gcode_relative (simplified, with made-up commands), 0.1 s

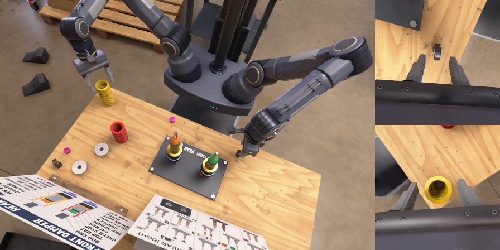R 388 -374 138, 19 32 -93, 87 -50 0, 71. L 379 239 74, 0 0 -100, -98 -18 0, 42. Base. Camera 799 99 916, -45 -11 -89, -39 92 8

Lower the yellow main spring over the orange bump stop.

T1 G91 G1 X0.3 Y-0.3 Z-9.7 A0.0 B0.2 C0.0 S41.4
